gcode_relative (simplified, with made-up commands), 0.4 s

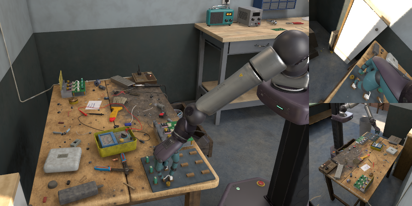R 638 162 53, 0 0 -100, 98 18 0, 12, tips 15 28 124, 15 66 125, 6 44 74, -10 40 66, -22 39 60. Base. Camera 860 867 714, -22 -86 -46, -97 25 -1

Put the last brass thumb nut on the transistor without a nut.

G91 G1 X-0.7 Y6.1 Z-16.5 A0.0 B0.0 C0.0 S12.3
